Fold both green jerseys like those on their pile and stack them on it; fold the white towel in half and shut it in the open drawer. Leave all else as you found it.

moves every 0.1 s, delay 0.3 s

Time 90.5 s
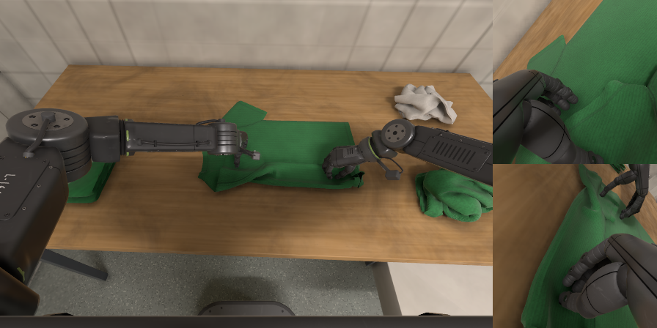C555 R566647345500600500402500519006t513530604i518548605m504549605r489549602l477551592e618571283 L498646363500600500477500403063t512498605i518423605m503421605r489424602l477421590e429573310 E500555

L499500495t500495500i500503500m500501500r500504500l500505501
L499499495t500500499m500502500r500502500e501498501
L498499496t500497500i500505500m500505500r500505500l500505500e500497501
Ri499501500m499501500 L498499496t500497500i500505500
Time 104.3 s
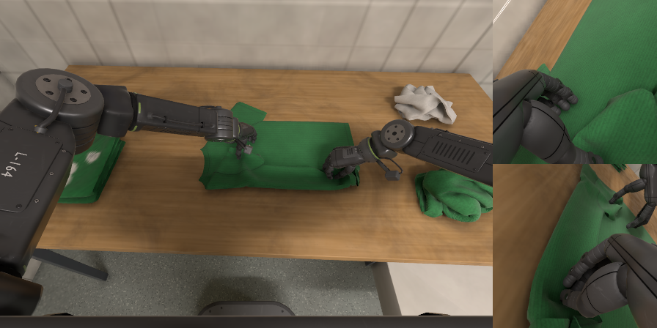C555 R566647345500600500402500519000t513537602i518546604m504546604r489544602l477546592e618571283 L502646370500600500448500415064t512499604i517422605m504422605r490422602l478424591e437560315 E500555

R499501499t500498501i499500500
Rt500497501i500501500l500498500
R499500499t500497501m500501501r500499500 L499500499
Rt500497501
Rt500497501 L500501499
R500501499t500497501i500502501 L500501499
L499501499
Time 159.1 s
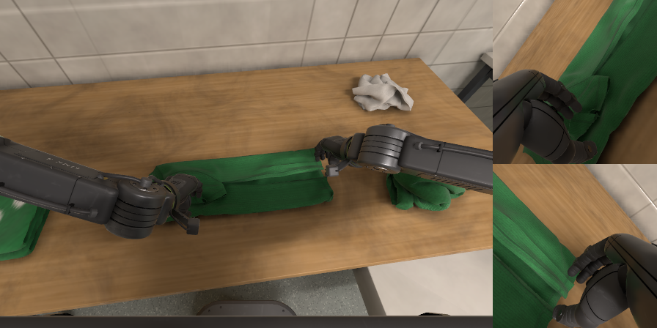C555 R552626340500600500474500597035t512515604i518563605m503564605r490564602l477566592e622567279 L473625313500600500476500403036t512485604i518436605m503436605r490436602l477434592e397551295 E500555

R500476499e499477501 L500476499e501476501
R500480499e499479501 L500481499e501479501
Re499485501 Le501486501
hold
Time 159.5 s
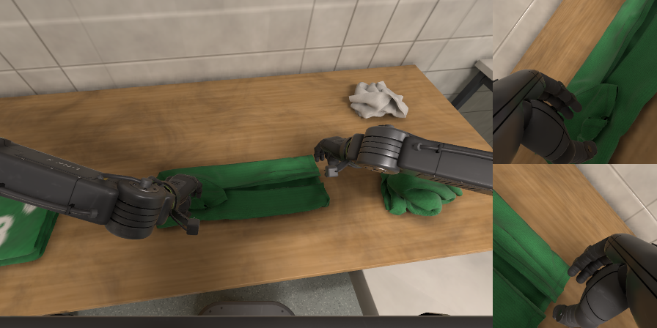C555 R552626340500600499474501597035t512515604i518563605m503564605r490564602l477566592e622567279 L473626313500600500476500403036t512485604i518436605m503436605r490436602l477434592e397551295 E500555

hold
hold
hold
R501499498500498500500 L502499505500502500500
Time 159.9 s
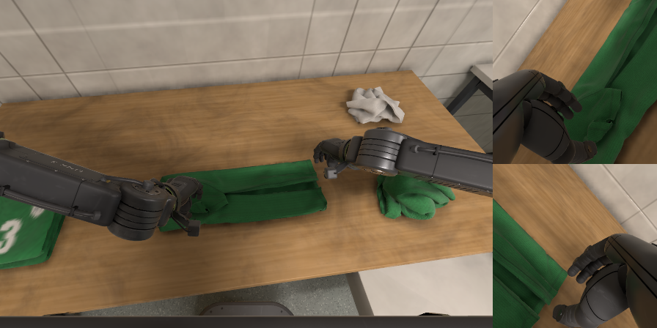C555 R552628340500600499474501597035t512515604i518563605m503564605r490564602l477566592e622568279 L472628313500600500476500403036t512485604i518436605m503436605r490436602l477434592e398552295 E500555

R502499497500495500500t500499500i500501500m500501500r500501500l500501500 L505499511500504500500t500501500i500499500m500499500
R503499496501492500500 L509499520500507500500e504497504
R503499494501489500500t500498500 L513498526500510500500t500502500r500499500l500499500e505501505
R504500493500486500500i500501500r500501500l500501500 L516498531500512500500m500499500e507499507
R504500492500484500500i500501500m500501500r500501500l500501500 L518498534501514500500i500499500m500499500r500498500l500498500e512494510
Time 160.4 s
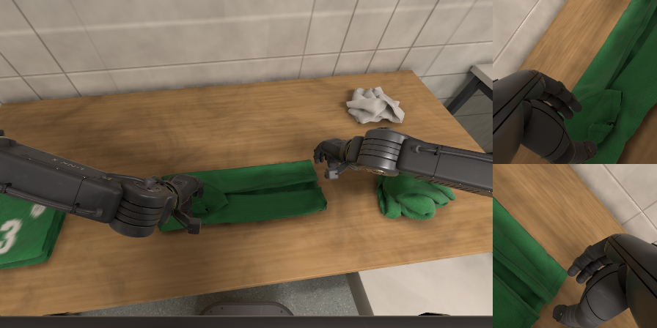C555 R552628340500600499471501596036t512515604i518564605m503564605r490564602l477566592e622567278 L474628315500600499473499404037t512485604i518436605m503436605r490436602l477434592e398551296 E500555

R504500493500484500500 L520499535501515499500e518489514
R504501492500484500500t500498500i500502500m500502500r500502500l500502500 L521499535501515499500t500501500i500498500m500499500l500498500e520489515
R504501493500484500500 L521499533501514499500m500499500r500499500
R503500493500483500500i500502500 L522498530501514500500t500502500i500498500m500498500r500499500
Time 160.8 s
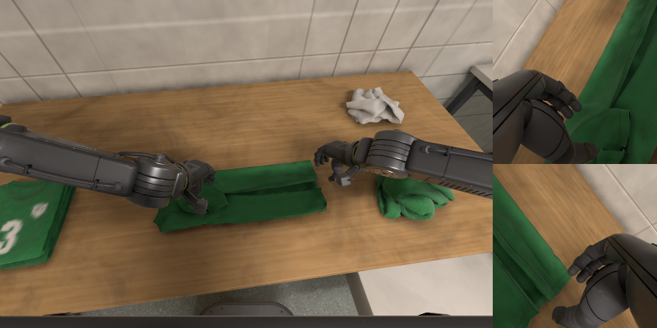C555 R554629337500600500455500589039t512514604i518565605m503565605r490565602l477567592e624565275 L479628326499600499459499409039t512486604i518435605m503435605r490434602l477433592e402551299 E500555

R502501493500483500500 L522499527501514500500
R501501494500483501500t500499500i500501500m500501500r500501500l500501500 L523499524501514500500t500502500r500498500l500499500
R501501495500484501500 L524498520501513499500m500499500
R501501495500484500500t500498500i500501500m500502500r500502500l500502500 L525498515501513499500t500502500i500499500m500499500l500498500
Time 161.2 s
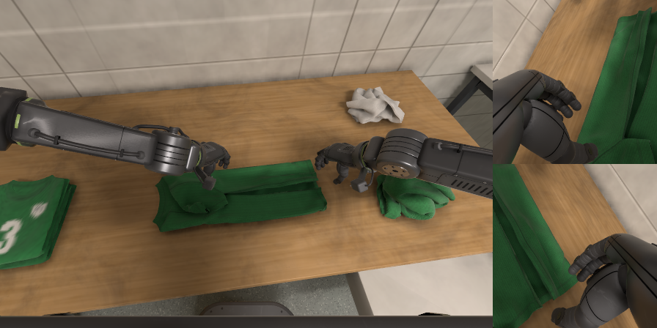C555 R555629335501600500438500578042t512512604i518567605m503567605r490567602l477569592e626563272 L487628338499600499444499417042t512488604i518433605m503433605r490433602l477431592e410546305 E500555

R501501495500484500500i500501500 L526499510500513499500r500499500
R500501496500484500500i500502500 L526500507500513500500i500498500m500499500r500499500
R499501496500483500500r500501500 L527500505500514500500m500499500e526498510
R499502496500481500500t501498500i500502500m500501500r500501500l500501500 L529500504501515500500t501501500i500498500m500498500r500498500l500499500e524503509
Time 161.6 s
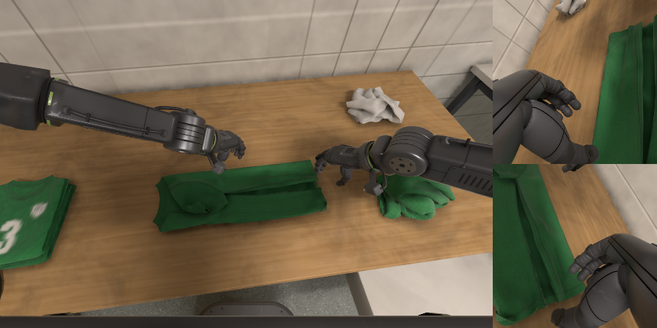C555 R556630334500600500424500565044t512511604i518568605m503568605r490568602l476570592e626562272 L495627345500600500431500427045t512489604i518432605m503432605r490432602l477430592e419544309 E500555

R498503496500480500500 L530502503501516499500e526505509
R497503496500479500500m500502500r500502500l500502500 L530502503501516499500t500502500m500498500l500498500e526505508
R497504496500478500500t500499500i500501500 L531503503500516499500i500499500r500499500l500499500e527510508
R497504497501478500500t500499500i500501500m500502500r500502500 L531504503500516500500t500502500i500499500r500499500l500499500e525516507
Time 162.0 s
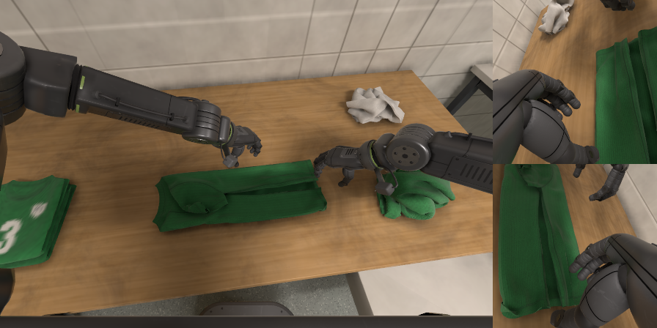C555 R556630332500600500412500547047t512509604i518569605m503569605r490570602l476572592e625562273 L505628347499600500420499440047t512490604i518431605m503431605r489430602l477428592e428543313 E500555

R496504497501479500500 L531505503500515500500m500499500
R496505497500480500500t500498500i500502500r500501500l501501500 L531506502501515499500t500502500i500498500m500499500r500498500l500499500
R496506496500482500500m500501500 L530506502501514499500t500501500
R495506497500484500500t500498500m500501500r500501500l500501500 L529507502501512499500t500502500m500498500l500499500
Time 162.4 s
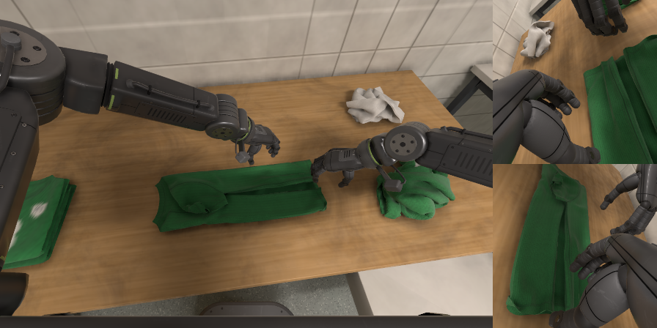C555 R555632332500600500403500522050t513508605i518571605m503571605r490571602l476573592e623564276 L516630349499600499410499457050t512492604i518430605m503429605r489429602l477427592e437548315 E500555

R495507497500487499500r500501500 L528508502500510499500t500501500r500499500
R494508497500489499500i500501500m500501500r500502500l500501500 L527509502500508499500t500501500i500499500r500499500l500499500
R494510497500493500500r500501500 L525510502
R494511496500496500500 L523512502501503500500
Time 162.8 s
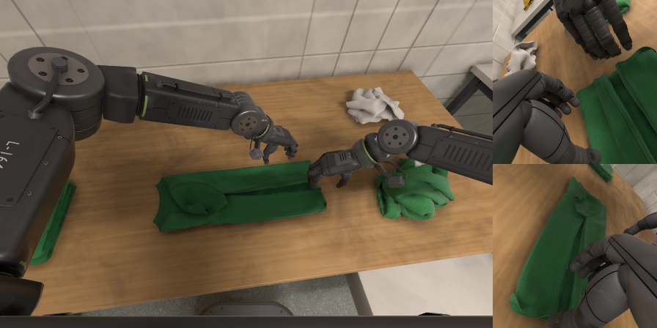C555 R554635331499600500400499501053t513506605i518572605m503572605r489572602l477575592e621566280 L527632350500600500404499472053t512494604i518428605m503428605r489427602l477426592e445557316 E500555

R493516497 L522518502501501500500
R492520496 L520524502
R490524496 L518528501
R491524497e492510508 L515529501
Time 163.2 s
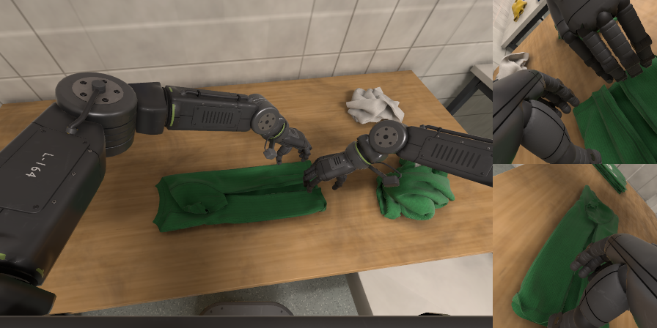C555 R552639330500600500400500493054t513506605i518573605m503573605r489573602l477575592e619569282 L536636351500600499402500478054t512494604i518427605m503427605r489427602l477425592e454565315 E500555

R492521497 L511525501e519528489
R494515498 L508520500e515524490
R495508499 L504512499
hold
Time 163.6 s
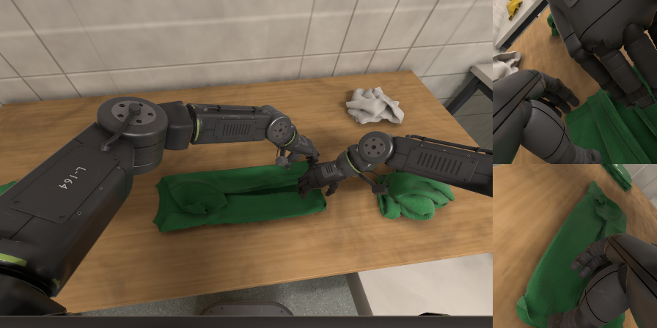C555 R549646329500600500400500493054t513506605i518573605m503573605r489573602l477575592e617572283 L542645352500600499402499479054t512494604i518427605m503427605r489427602l477425592e460572313 E500555

L499501499
hold
hold
hold
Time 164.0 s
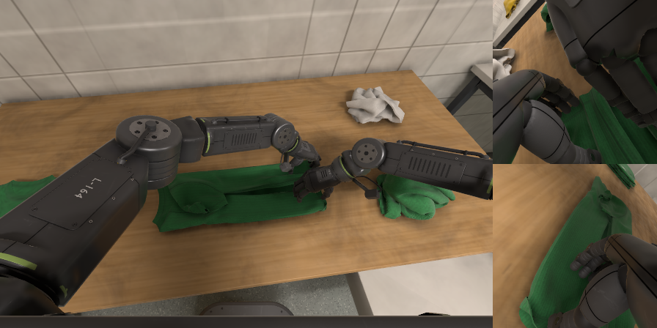C555 R548650329500600500400500493054t513506605i518573605m503573605r489573602l477575592e616573285 L544650352500600500402500478054t512494604i518427605m503427605r489427602l477425592e464577311 E500555

hold
hold
hold
L498498498
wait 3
L499500499
R499500499 L499501499
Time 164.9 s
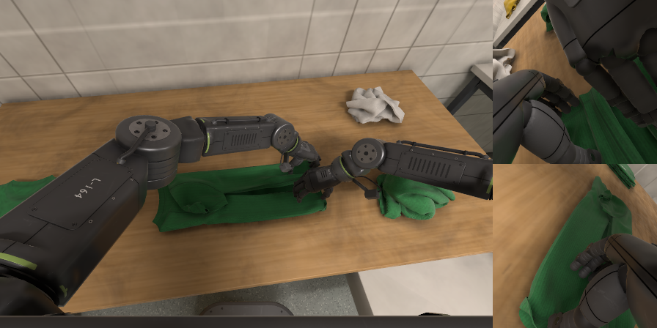C555 R548650329500600500400500493054t513506605i518573605m503573605r489573602l477575592e616573285 L544650352500600500402500478054t512494604i518427605m503427605r489427602l477425592e464577311 E500555

R499501499 L499502498
R498502499 L499502498
R499503499 L499502499
R499503499 L499502499
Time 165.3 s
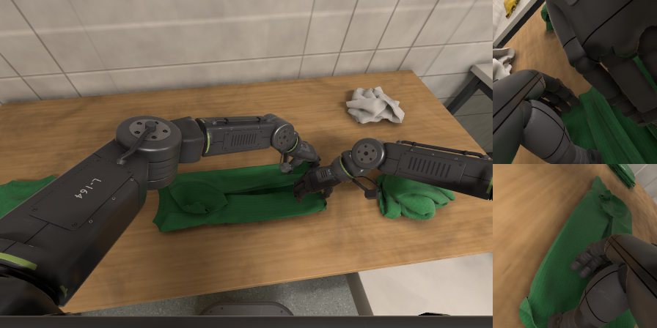C555 R548650329500600500400500493054t513506605i518573605m503573605r489573602l477575592e616573285 L544650352500600500402500478054t512494604i518427605m503427605r489427602l477425592e464577311 E500555

R499503499 L499502499
R499502499 L499503498
R499502499 L499503498
R499502499 L499503498
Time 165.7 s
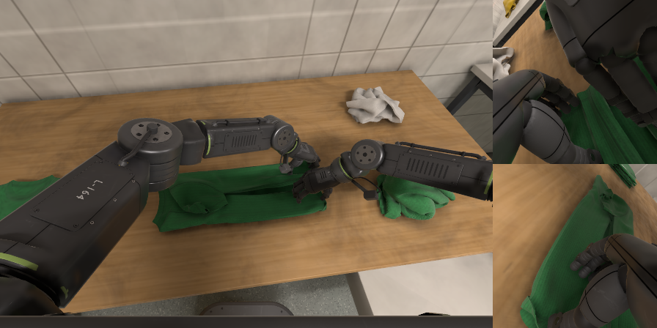C555 R548651329500600500400500493054t513506605i518573605m503573605r489573602l477575592e615573285 L544651352500600500402500478054t512494604i518427605m503427605r489427602l477425592e464578311 E500555

R499503499 L499502499
R499503499 L499502499
R499502499 L499502499
R499502499 L499502499
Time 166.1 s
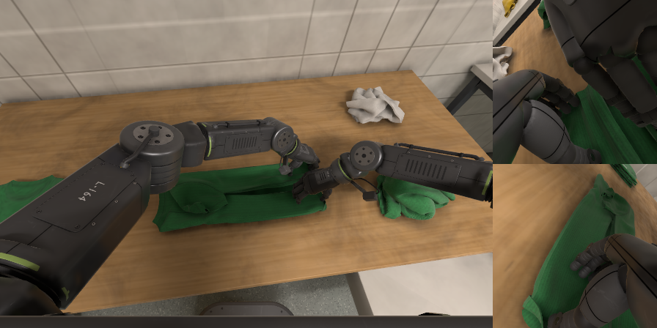C555 R548652329500600500400500493054t513506605i518573605m503573605r489573602l477575592e615574285 L544653352500600500402500478054t512494604i518427605m503427605r489427602l477425592e465579310 E500555

R499502499 L499502499
R499502499 L499503499
R499502499t500501500i500499500r500497500l500498500 Lt500499500i500501500r500502500l500502500
R498503499t500506500i500497500m500498500r500494500l500494500 L498502498i500502500m500502500r500501500l500501500
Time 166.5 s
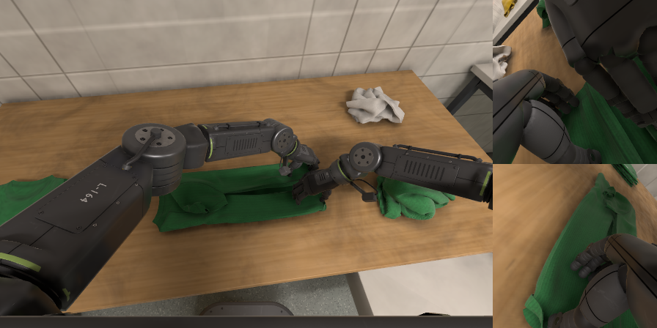C555 R548653329500600500400500493054t513506605i518573605m503573605r489573602l477575592e615575285 L544654352500600500402500478054t512494604i518427605m503427605r489427602l477425592e465580310 E500555

R498503499t500512499i500493500m500497499r500494500 L497502498t500497500i500503500m500503500r500503500l500501500
R497503499t501521497i499489499m500494499r500495500l500496499 L496502498t500493500i500504500m500502500r500506500l500504499
Rt502526494i499485498m501492499r500496500l499497499 Lt501482499i499510500m500504500
R498502499t501518497m500492500r500494500l500495500 L496502498t502471495i499516499m500508500r500505500l500503499
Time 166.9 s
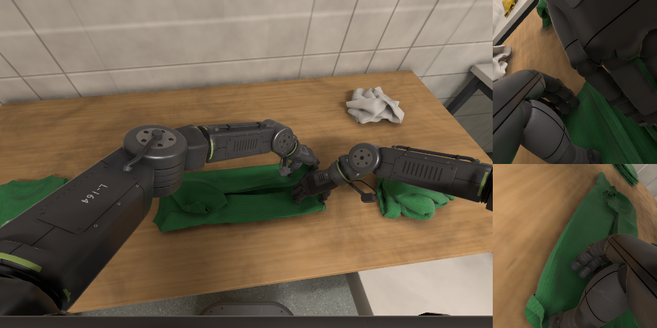C555 R547654329500600500400500493050t513508605i518572605m503571605r489570602l477570593e614575286 L544654353500600500402500478054t512494604i518428605m503427605r489428602l477429593e466581310 E500555

R498502499t501507499i500492499m500494500r500494500l500494500 L496502498t503468491i499519497m500510499r500504500l500502499
R498501499t500496502i500499501m500498501r500497500l500498500 L496502499t502478493i500515497m500511499r500507500l500506500
R498501499t499489503i501503501m500501501r500501500l500501500 L496501499t501492497i500508498r500508500l500507500
R498501499t499484503i501506501m500503501r500504500l500504500 L496501498t499503502i500502500m500503500r500504500l499504500
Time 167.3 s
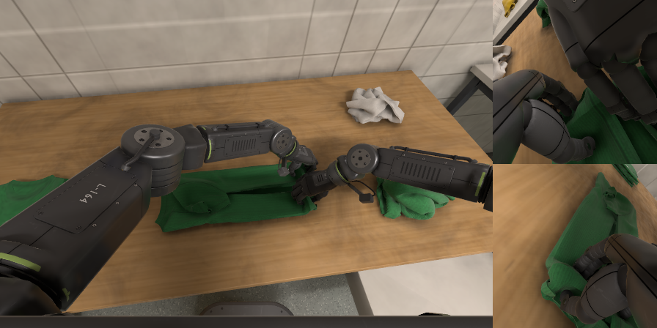C555 R547655329500600500400500493016t514531601i517559604m503562604r490563602l477564592e614576286 L543654352500600500402500478019t514470601i517441604m503435604r490434602l477433592e465581310 E500555

R497502499t499487502i501505501m500502501r500502500l500502500 Lt499513504i500497501m500499501r500499500l499500500
R497502499t499489501i500505501 L496501498t498519505i500492502m500496502r500496500l500496500
R497502499i500502501m500500501r500498500l500498500 Lt499517504i501494502m500497502r500498500l500498500
R497502499i500502501 L496501498t499514503i501494502r500499500
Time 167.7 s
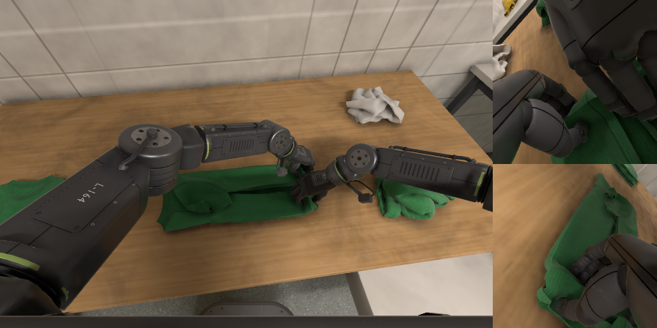C555 R546654329500600500400500493030t513519604i518561605m503563604r490564602l477566592e614576286 L542654352500600500402500478013t514467601i517444604m503441604r490440602l477438592e463581310 E500555

R497502499t500501500i500500501m500499501r500498500l500498500 L497502498t500508501i501497501m500501501r500502500l500502500
R497502499t501508499i500498500r500495500l500494500 L496503498
R497502499t502520496i500493498m500497499r500495500 Lt500499500i500501500m500503500r500503500l500502500
R496502499t503531490i499486496m500494498r500495500l500495500 L496502498t500493499i500503499m500501499r500506500l500506500
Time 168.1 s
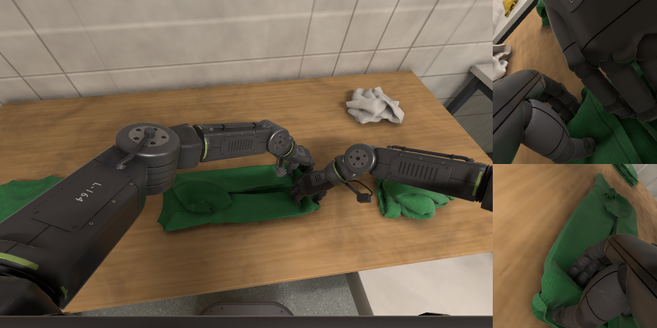C555 R545654329500600500400500493034t512514604i518560605m503561605r490562602l477564592e613576287 L542654352500600500402500478033t512484605i518439606m503438605r490438602l477436592e463580311 E500555

Rt503530489i499485496m500492498r500496500l500497500 L496502498t501482496i500509498m500503499r500505500
R497501498i500487496m500493498r500496500l500496500 L495502498t503472491i499514496m500506498
R497501498t502515493m500494499r500496500l500496500 Lt503470488i499516495m501507498
R497502498t502513495i500488497r500495500l500496500 L496501498i499513496m501507498r500502500l500502500
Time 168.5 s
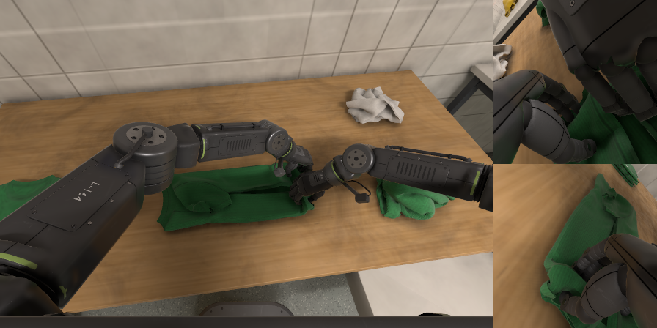C555 R544655329500600500400500493007t514535600i517553604m503556603r490557602l477558592e613576287 L541654352500600500402500478026t512479604i518442605m503440604r490443602l477442592e462580311 E500555

Rt501512495m500495500l500496500 L496501498t502484493i500513496m500506499r500503500l500503500
R497502498t501511495i499489497r500496500 L496502498m500506499r500503500l500503500
R497502499t502514494i499488496m500495499r500496500l500497500 L496502498t503485493i500515496m500506499r500504500l500503500
R496502499 L496502498t503484492i500516495m500507498l500503500
